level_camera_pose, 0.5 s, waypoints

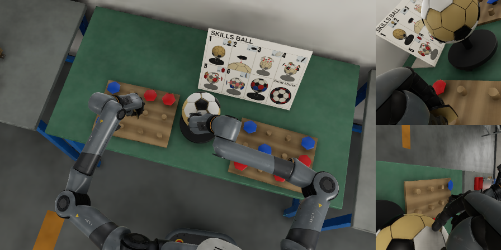R 51 1305 474, 8 75 66, -95 26 -18, 23, tips 17 19 124, 26 73 125, 6 44 75, -13 41 66. L -207 1406 537, -1 100 1, -84 -1 -54, 0, tips 17 -40 122, 24 -54 125, 6 -56 125, -14 -42 56. Base. Camera 2334, 0 95 33, 100 0 0
R513826368508575566405526482023t500500500i500500500m500500500r500500500 L448851384499600501416499446000t500500500i500500500m500500500r500500500 B500500500

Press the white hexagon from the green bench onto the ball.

R512827368511574566406528483007t501513497i499488497m500500497r500500497 Lt502490497i500506498m500502499
